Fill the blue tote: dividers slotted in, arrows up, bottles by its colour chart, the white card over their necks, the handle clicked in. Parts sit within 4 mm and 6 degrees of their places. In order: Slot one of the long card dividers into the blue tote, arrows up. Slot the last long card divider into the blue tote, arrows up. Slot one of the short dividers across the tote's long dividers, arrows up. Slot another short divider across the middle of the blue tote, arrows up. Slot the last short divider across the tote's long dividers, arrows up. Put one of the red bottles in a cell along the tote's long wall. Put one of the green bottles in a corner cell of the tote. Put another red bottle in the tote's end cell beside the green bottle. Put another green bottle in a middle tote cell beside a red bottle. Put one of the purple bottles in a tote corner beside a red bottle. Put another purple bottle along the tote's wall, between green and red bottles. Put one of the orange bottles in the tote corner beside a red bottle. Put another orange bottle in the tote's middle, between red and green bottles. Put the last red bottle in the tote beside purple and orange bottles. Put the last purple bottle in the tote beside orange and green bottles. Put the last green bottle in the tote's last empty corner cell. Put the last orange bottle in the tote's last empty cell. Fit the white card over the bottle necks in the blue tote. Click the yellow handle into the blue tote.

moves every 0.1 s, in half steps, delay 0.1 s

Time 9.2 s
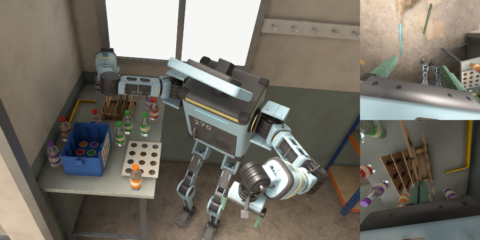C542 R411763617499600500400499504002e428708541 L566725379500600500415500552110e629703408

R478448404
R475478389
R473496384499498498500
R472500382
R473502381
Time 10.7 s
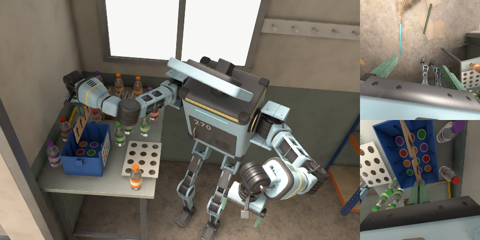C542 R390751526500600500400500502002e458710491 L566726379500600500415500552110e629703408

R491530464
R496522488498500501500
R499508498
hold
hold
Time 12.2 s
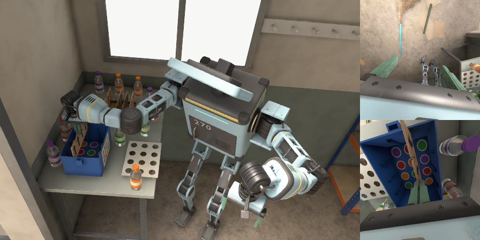C542 R387771515500600499400500502002e460721488 L566725379500600500415500552110e629703408

R500540500
R500546500
R500552500
R500554500
R500554500
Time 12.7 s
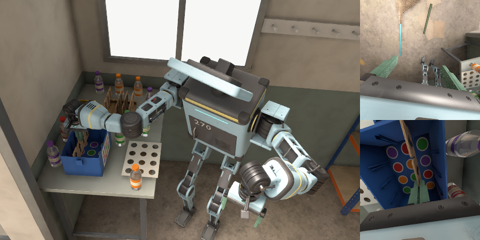C542 R387784515500600499400500502002e460728489 L566726379500600500415500552110e629703408

R500550500
R500544500
R500532500
R502522499
R502510499
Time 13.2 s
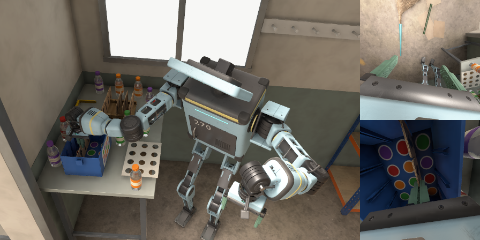C542 R387795515500600499400500503002e460733490 L566725379500600500415500552110e629703408

R500504500
hold
hold
R500500500
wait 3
R500500500500500500516
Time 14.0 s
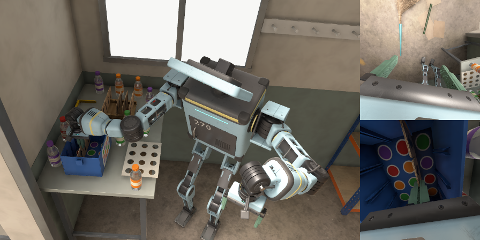C542 R387795515500600499400500503002e460733490 L566726379500600500415500552110e629703408

hold
hold
hold
R500492500
R500468500
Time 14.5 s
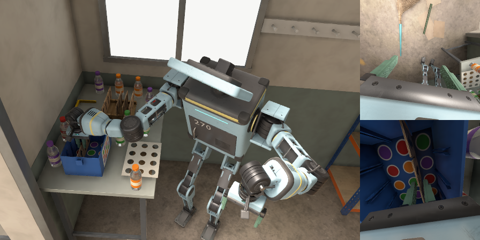C542 R387795515500600499400500503018e460733490 L566725379500600500415500552110e629703408

R501438502
R501410511
R505402531
R507416563
R510440591
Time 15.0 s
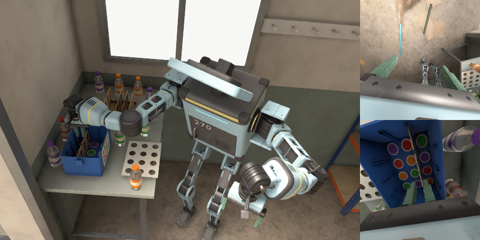C542 R388774520499600499400499502018e460724489 L566726379500600500415500552110e629703408

R513472610
R514494616500500500503
R516504620
R515506618
R516506620
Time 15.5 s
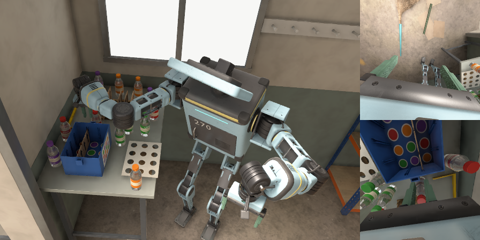C542 R392770555499600499400499502021e447720500 L566726379500600500415500552110e629703408

R515504618
R515504618500502500500
R515506618500502500503
R515506618
R516504620
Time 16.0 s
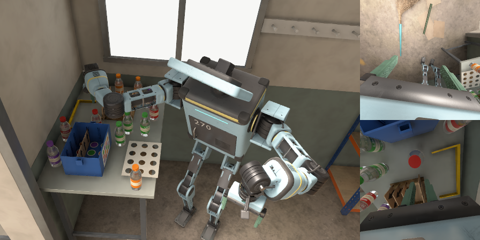C542 R397771588500600499400500503024e434721520 L566726379500600500415500552110e629703408

R516504620
R514510612
R514526603
R511542580
R505548545
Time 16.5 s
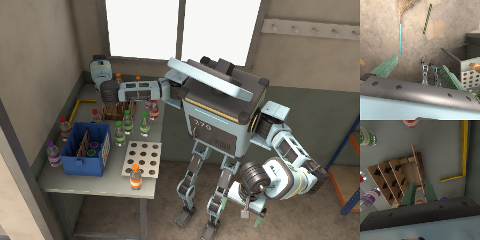C542 R401776615500600499400500503024e428721540 L566725379500600500415500552110e629703408

R500540513
R501520502
R500504500
hold
hold
R499516498
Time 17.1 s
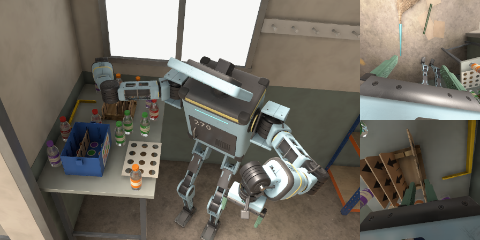C542 R401783619499600499400499503024e427724546 L566725379500600500415500552110e629703408

R500532500500500500496
R500538500
R500538500500502500496
R500534500
R500528500
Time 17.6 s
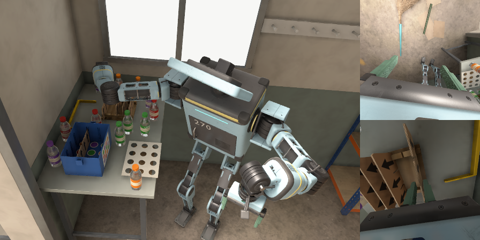C542 R401791618499600499400499504018e427727546 L566725379500600500415500552110e629703408

R500516500
R500506500500500500494
hold
R500500500500500500496
hold
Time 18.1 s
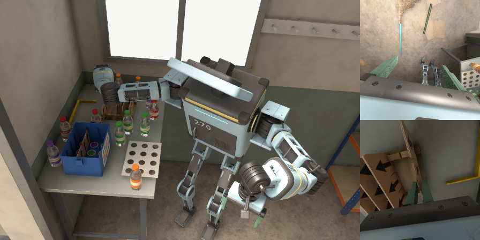C542 R401794618499600499400499504012e427728547 L566725379500600500415500552110e629703408

R500500500500500500497
hold
R500496500
R500472500
R500444500
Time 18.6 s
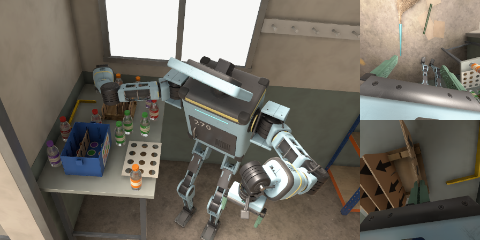C542 R401793618499600499400499504002e427727546 L566726379500600500415500552110e629703408

R499416498e499478494
R499396498
R500386496
R503386487
R502396461e506448468
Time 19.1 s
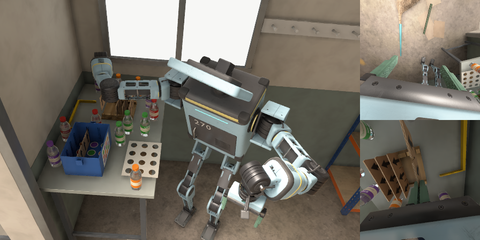C542 R401770618499600499400499504002e427720545 L566725379500600500415500552110e629703408

R501416432e515432441
R500444403500498500500e525442416
R502474389e532474403
R501492383
R502498380
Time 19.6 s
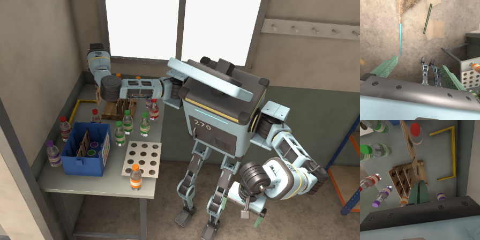C542 R402751598499600500400499503002e432707527 L566726379500600500415500552110e629703407

R503502382e551498409
R504502379e559480414
R502500380e564486418
R502500380e563502425
R503500382
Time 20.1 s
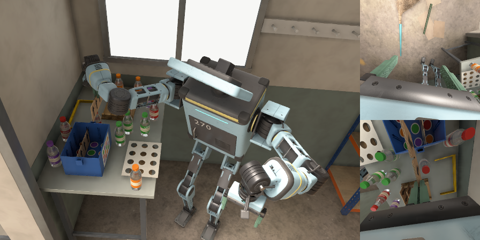C542 R402750565499600500400499503002e447706502 L566725379500600500415500552110e629703408

R503500382499498498500
R503500382
R503502382
R502502385
R501506396
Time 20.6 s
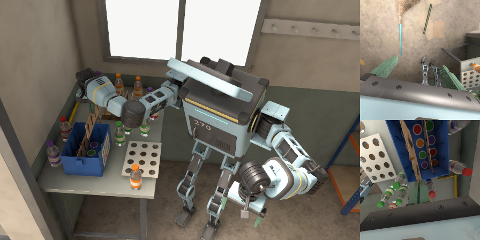C542 R402750532500600500400500503002e464709486 L566725379500600500415500552110e629703407

R502522429
R501532466
R499522489
R499508498
hold
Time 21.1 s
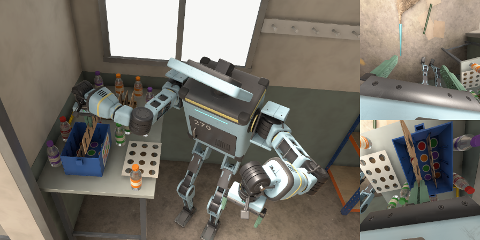C542 R403755515500600499400500503002e472713481 L566725379500600500415500552110e629703407

hold
R500516500
R500532500
R500542500
R498544501
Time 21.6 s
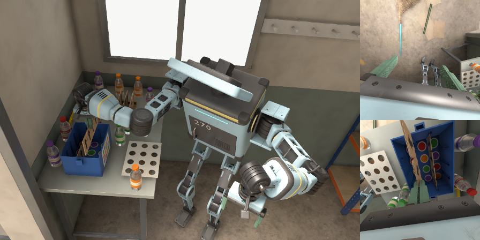C542 R403760515500600499400500503002e472716481 L566726379500600500415500552110e629703407

R500540500
R500536500
R500532500
R500532500
R500534500
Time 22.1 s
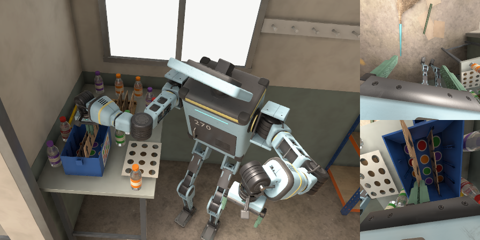C542 R403770515500600499400500503002e472721481 L566725379500600500415500552110e629703407

R500538500
R500546500
R500552500
R500554500
R500554500
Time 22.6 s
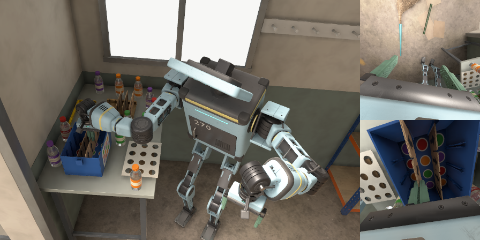C542 R403783515500600499400500503002e473729481 L566726379500600500415500552110e629703407

R500550500
R500544500
R500532500
R500522500
R500510500
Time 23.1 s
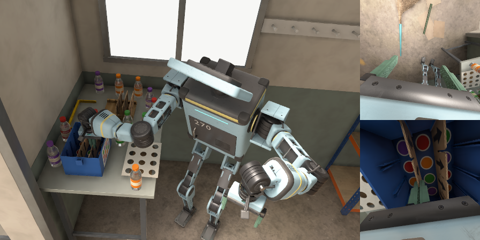C542 R403795515500600499400500503002e473734482 L566725379500600500415500552110e629703407

hold
hold
R500502500500500500516
hold
hold
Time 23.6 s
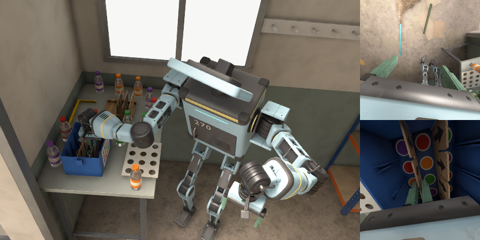C542 R403796515500600499400500503017e473735482 L566726379500600500415500552110e629703407

hold
R500484500
R500456500
R501424506
R505400518e494440496
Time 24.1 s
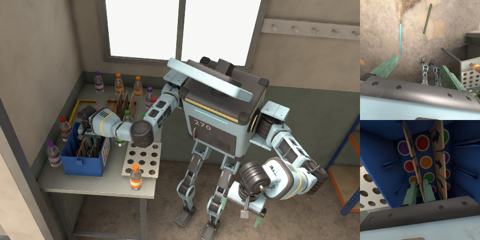C542 R403786515499600499400499503018e473730481 L566725379500600500415500552110e629703407

R507402546
R513432583
R518468610500500500503
R519496618
R521512622
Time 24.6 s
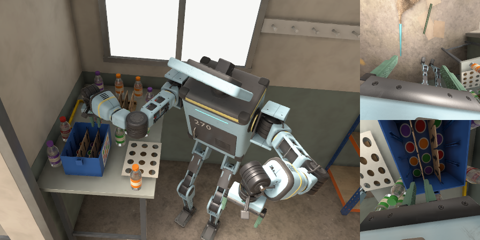C542 R407771538499600499400499502021e464721486 L566726379500600500415500552110e629703408

R523518625
R522518623
R519516622
R519516622502502499503
R522516623
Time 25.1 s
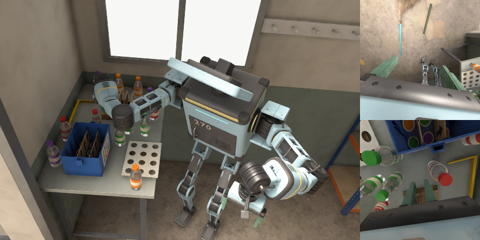C542 R412776569499600499400499503021e449724498 L566726379500600500415500552110e629703408

R522516623
R521518622
R520518624
R520516620
R518512601
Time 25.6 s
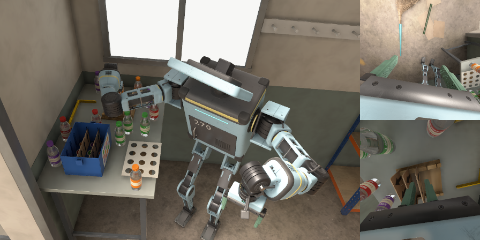C542 R419781607500600499400500503024e431727530 L566725379500600500415500552110e629703408

R513510574
R508506543
R504502516
hold
hold
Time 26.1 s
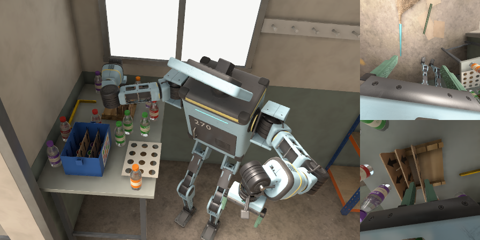C542 R421783618499600499400499503024e428727541 L566726379500600500415500552110e629703408

hold
R499514503
R498530501500502500496
R500538500
R500538500500500500497
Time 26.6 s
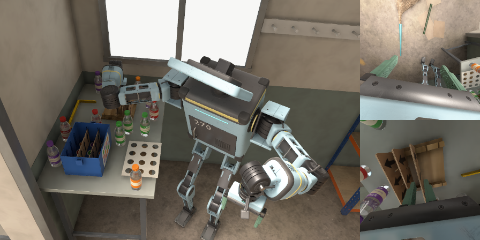C542 R421788618500600500400500504020e428729541 L566726379500600500415500552110e629703408

R500536500
R500530500
R500518500
R500506500500500500494
hold
